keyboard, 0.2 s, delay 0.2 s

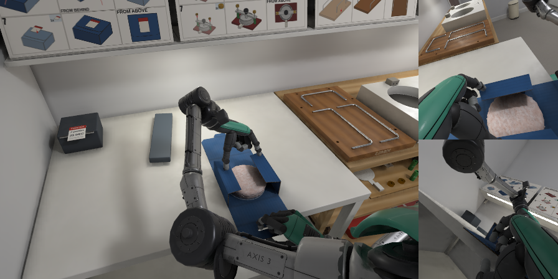R 132 595 360, -71 58 40, -51 -82 28, 18, tips 17 24 106, 17 70 108, 6 43 74, -10 40 66, -21 39 60. L 95 518 543, 17 94 -30, -88 1 -48, 67, tips 17 8 124, 16 -105 123, 6 -44 75, -9 -41 66, -22 -39 60. Base. Camera 1406, 0 63 77, 100 0 0

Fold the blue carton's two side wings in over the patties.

R> x1 L> x1 index -1 2 0
